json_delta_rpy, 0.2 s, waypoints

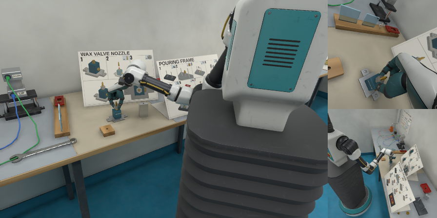R 516 -317 894, 0 1 -100, 99 -14 0, 5, tips 14 32 124, 15 61 125, 7 44 64, -10 41 57, -21 41 52. Base. Camera 126 549 1382, 16 -87 -47, -98 -20 5

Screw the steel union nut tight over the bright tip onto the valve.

{"arm": {"position": {"x": -0.5, "y": 1.0, "z": 0.3}, "rotation": {"roll": -0.8, "pitch": 0.1, "yaw": -52.1}, "grip": 0.00, "thumb": {"thumb_x": 1.6, "thumb_y": 11.9, "thumb_z": -3.4}, "index": {"index_x": 2.1, "index_y": -13.3, "index_z": -4.3}, "middle": {"middle_x": 0.0, "middle_y": 1.0, "middle_z": -0.8}, "ring": {"ring_x": 0.1, "ring_y": 0.0, "ring_z": -0.1}, "little": {"little_x": 0.3, "little_y": 0.1, "little_z": -0.4}}, "base": {"forward": 0.4, "left": 0.7, "turn_left": 0.0}}
